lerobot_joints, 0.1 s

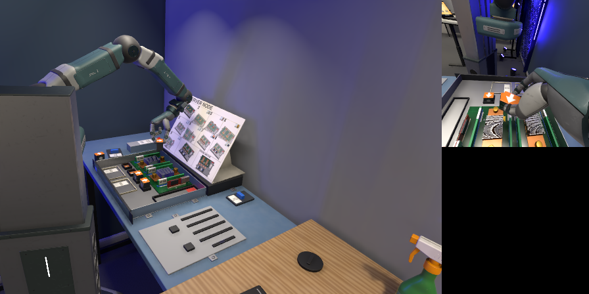R joints 59 57 76 95 -134, 250 -385 1022, -52 4 -85, 7 100 0, 12, tips 17 27 124, 16 64 125, 7 45 63. Torso joints 766. Base. Camera -976 -262 1548, 87 -29 -40, -28 -96 9
{"j1.pos": 59.1, "j2.pos": 56.7, "j3.pos": 75.9, "j4.pos": 94.5, "j5.pos": -134.3, "grip.pos": 13, "thumb_x.pos": 16.9, "thumb_y.pos": 27.3, "thumb_z.pos": 124.2, "index_x.pos": 16.4, "index_y.pos": 64.0, "index_z.pos": 125.3, "middle_x.pos": 6.8, "middle_y.pos": 45.0, "middle_z.pos": 62.7, "t1.pos": 765.5, "forward.pos": 0.0, "left.pos": 0.0, "turn_left.pos": 0.0}

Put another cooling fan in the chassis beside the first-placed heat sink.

{"j1.pos": 59.2, "j2.pos": 56.7, "j3.pos": 75.8, "j4.pos": 94.6, "j5.pos": -134.3, "grip.pos": 0, "thumb_x.pos": 19.9, "thumb_y.pos": 51.4, "thumb_z.pos": 116.1, "index_x.pos": 19.2, "index_y.pos": 42.1, "index_z.pos": 116.8, "middle_x.pos": 6.8, "middle_y.pos": 45.0, "middle_z.pos": 62.7, "t1.pos": 765.5, "forward.pos": -26.8, "left.pos": -1.4, "turn_left.pos": 6.4}
